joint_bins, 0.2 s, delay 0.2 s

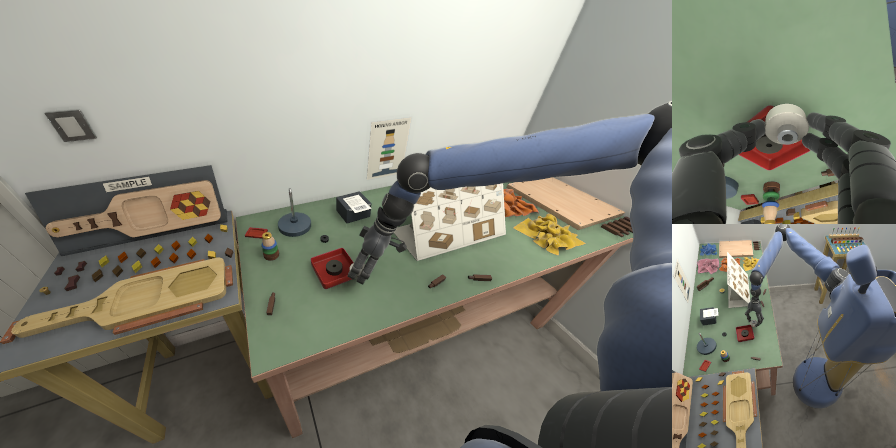R joints 106 60 -119 125 -55 -2 8, 639 -266 78, 14 28 -95, -81 58 5, 49, tips 0 -35 176, 15 39 178, -15 36 178. Torso joints 694. Base. Head -17 39. Camera 137 -33 701, 74 -23 -63, -30 -95 0

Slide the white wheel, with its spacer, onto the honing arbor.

130 117 132 116 126 134 136 58 128 128 128 128 128 128 128 128 128 128 128 128 128 128 128
